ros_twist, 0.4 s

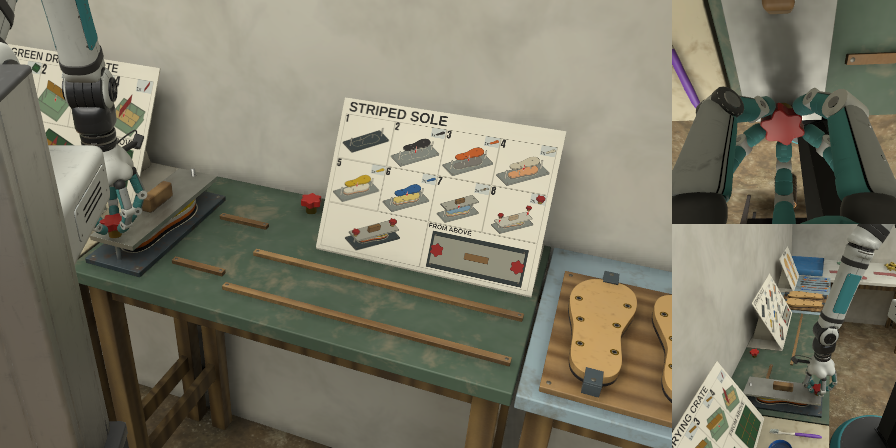R 469 -1 98, 0 0 -100, -98 -18 0, 40, tips 0 -28 146, 27 -8 146, 16 23 146, -16 23 147, -26 -9 147. Base. Camera -644 -378 767, 85 -3 -52, -2 -100 1

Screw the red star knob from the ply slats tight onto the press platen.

twist: {linear: {x: -0.001, y: 0.000, z: -0.002}, angular: {x: 0.00, y: 0.00, z: 0.08}}
gripper: {position: 0.042}
thumb: {thumb_x: 0.000, thumb_y: -0.022, thumb_z: 0.007}
index: {index_x: 0.030, index_y: -0.013, index_z: 0.013}
middle: {middle_x: 0.018, middle_y: 0.025, middle_z: 0.013}
ring: {ring_x: -0.015, ring_y: 0.025, ring_z: 0.011}
little: {little_x: -0.030, little_y: -0.010, little_z: 0.013}
cmd_vel: {linear: {x: 0.000, y: 0.000}, angular: {z: 0.000}}
